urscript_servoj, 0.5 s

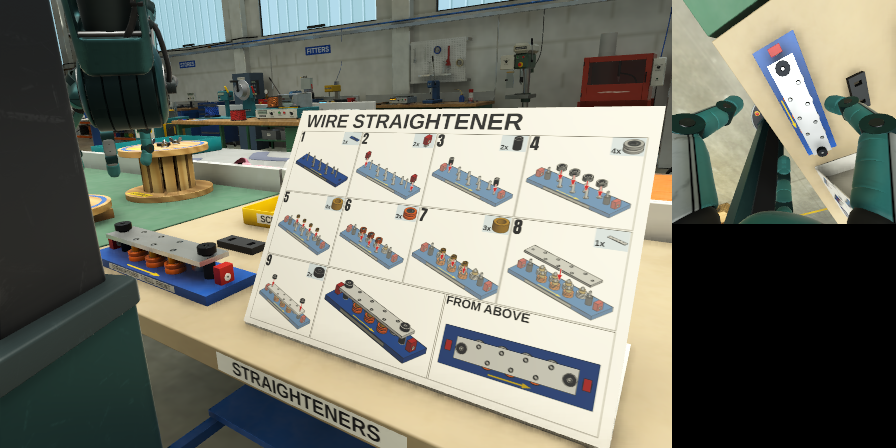R joints -33 18 106 37 -103 128, 383 269 190, 0 0 -100, 18 -98 0, 105, tips 0 -61 153, 53 31 153, -52 30 153. Torso joints 844. Base. Camera -280 -297 295, 93 25 -28, 25 -97 -5
servoj([-0.5673, 0.3094, 1.8504, 0.6524, -1.7977, 2.2288])
rq_move(73)
set_thumb([0.000, -0.061, 0.153])
set_index([0.053, 0.031, 0.153])
set_middle([-0.052, 0.030, 0.153])
set_torso([0.844])
set_base([0.000, 0.000, 0.0000])

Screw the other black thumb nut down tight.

servoj([-0.5685, 0.2901, 1.9119, 0.6323, -1.8001, 2.2964])
rq_move(0)
set_thumb([0.000, -0.085, 0.153])
set_index([0.073, 0.042, 0.153])
set_middle([-0.073, 0.042, 0.153])
set_base([0.000, 0.000, 0.0002])
